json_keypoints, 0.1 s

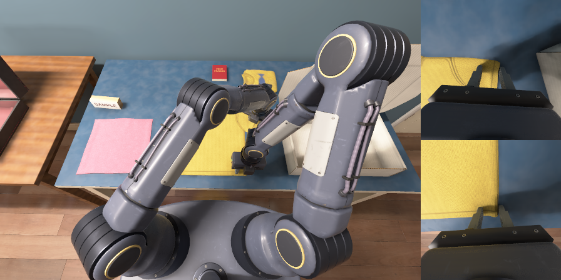R 313 -126 13, 0 5 -100, -1 -100 -5, 36. L 550 -201 15, 25 -9 -96, -49 -87 -5, 39. Base. Head 0 60. Camera 39 -1 736, 50 0 -87, 0 -100 0
{"right": {"points": [313.0, -131.8, 133.2, 313.3, -98.0, 14.8, 312.4, -153.5, 12.0]}, "left": {"points": [519.8, -190.1, 130.9, 535.5, -226.6, 13.9, 564.3, -175.6, 16.6]}, "base": [0.0, 0.0, 0.000], "head": [-0.001, 1.051]}

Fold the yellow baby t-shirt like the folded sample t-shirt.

{"right": {"points": [313.1, -132.0, 131.8, 313.1, -98.1, 13.4, 312.3, -153.6, 10.5]}, "left": {"points": [520.0, -189.7, 127.5, 536.5, -224.9, 10.4, 564.7, -175.0, 13.4]}, "base": [0.2, -0.1, 0.000]}
